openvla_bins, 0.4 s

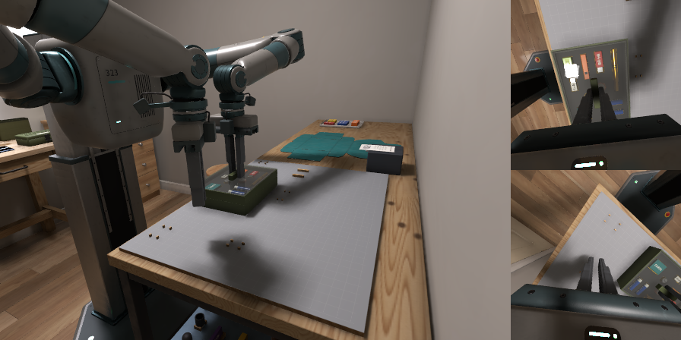R -118 59 592, 3 94 34, -5 -33 94, 13. L -54 7 820, 4 94 34, 90 11 -43, 16. Base. Camera 1180, -4 -94 -34

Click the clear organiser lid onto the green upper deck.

128 128 128 128 128 128 25 128 122 126 128 128 128 0 128 128 128
